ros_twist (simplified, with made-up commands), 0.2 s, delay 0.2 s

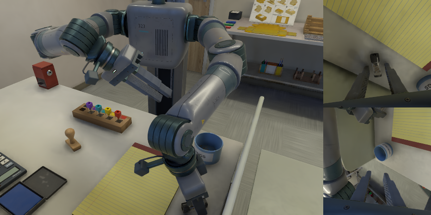R 605 195 224, -32 70 -64, -28 -71 -64, 34. L 772 345 18, -17 26 -95, -84 -55 0, 42. Base. Camera 1122 355 531, -80 -25 -54, -30 95 1

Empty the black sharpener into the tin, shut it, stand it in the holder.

right_twist: {linear: {x: 0.000, y: 0.000, z: 0.000}, angular: {x: 0.00, y: 0.00, z: 0.00}}
right_gripper: {position: 0.034}
left_twist: {linear: {x: 0.000, y: 0.001, z: -0.004}, angular: {x: 0.00, y: 0.00, z: 0.00}}
left_gripper: {position: 0.000}
cmd_vel: {linear: {x: 0.000, y: 0.000}, angular: {z: 0.00}}
